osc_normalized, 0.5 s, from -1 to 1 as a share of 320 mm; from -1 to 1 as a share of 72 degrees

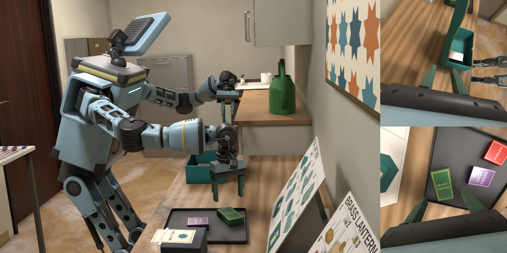R 593 -450 91, -1 0 -100, -85 -53 1, 82. L 534 234 240, 1 -64 -77, -100 -8 5, 36. Base. Camera 725 -1728 612, -19 96 -21, 98 18 -6

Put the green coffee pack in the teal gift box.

[0.010, -0.018, -0.002, 0.000, 0.000, -0.016, -0.49, 0.000, 0.000, 0.000, 0.000, 0.000, 0.000, 0.35, 0.000, 0.000, 0.000]
